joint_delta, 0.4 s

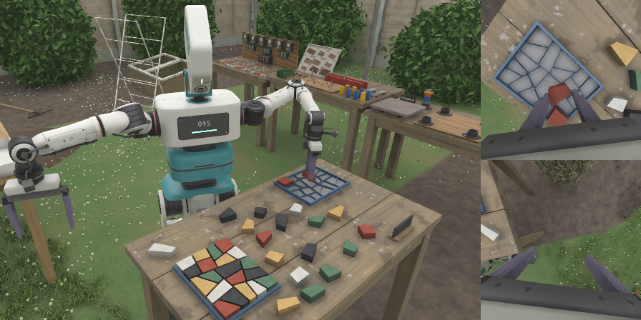R joints 116 2 103 76 61 85 106, 431 -551 198, 0 0 -100, 0 -100 0, 128. L joints 75 123 -80 136 -86 83 86, 202 461 90, 1 -1 -100, 95 -30 1, 58. Torso joints 368. Base. Camera 1401 -277 873, -84 29 -47, 32 95 1

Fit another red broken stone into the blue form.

R500500500500500499500500 L500601448430498466447490
